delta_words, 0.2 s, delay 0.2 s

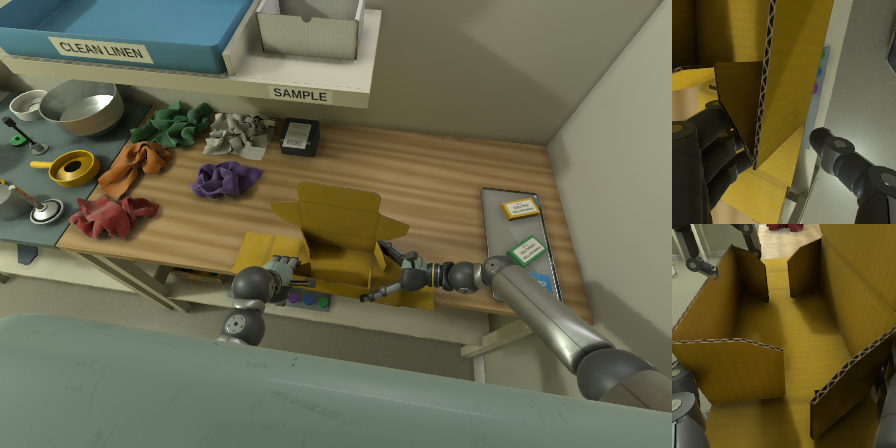R 92 768 319, -93 31 21, 22 -1 98, 126, tips 0 -79 144, 23 84 142, 0 81 143, -23 81 144. L -126 768 293, 12 90 41, -10 42 -90, 40, tips 0 30 145, 23 -29 147, 0 -28 147, -23 -28 147. Base. Head 8 59. Camera 814, 0 86 52, 100 0 0

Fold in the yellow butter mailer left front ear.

R left 2 down 2 tipaway 0t500518507i500488506m500488505r500489505 L right 16 down 1 near 19 tipaway 1 cw 2 tipright 1 close 1t500500500i500500500m500500500r500500500 B500500500
